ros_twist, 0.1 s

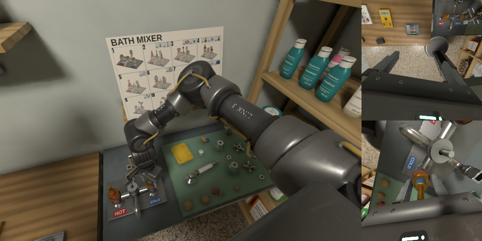R 479 -79 100, 0 0 -100, 83 56 0, 50. L 400 271 531, 0 0 -100, -39 -92 0, 110. Base. Head -27 43. Camera 124 -37 767, 65 -33 -69, -46 -89 0

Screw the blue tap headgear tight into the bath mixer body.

right_twist: {linear: {x: -0.002, y: 0.003, z: 0.001}, angular: {x: 0.00, y: 0.00, z: 0.02}}
right_gripper: {position: 0.028}
left_twist: {linear: {x: 0.000, y: 0.000, z: 0.000}, angular: {x: 0.00, y: 0.00, z: 0.00}}
left_gripper: {position: 0.110}
cmd_vel: {linear: {x: 0.000, y: 0.000}, angular: {z: 0.00}}
head: {pan: 0.00, tilt: 0.00}
